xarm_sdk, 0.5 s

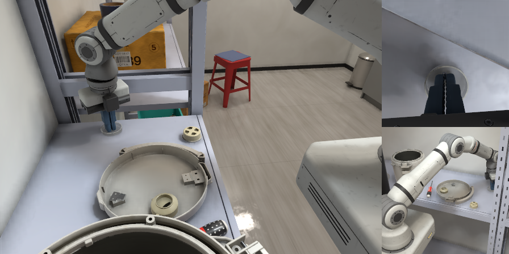R 359 646 14, 8 5 -100, 50 -86 0, 2. Camera -240 512 408, 82 -12 -57, -14 -99 1
arm.set_servo_cartesian([358.8, 646.4, 14.3, 180.0, -5.3, 30.3])
arm.set_gripper_position(17)

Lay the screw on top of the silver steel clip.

arm.set_servo_cartesian([314.8, 637.4, 54.2, 180.0, -5.3, 35.4])
arm.set_gripper_position(42)
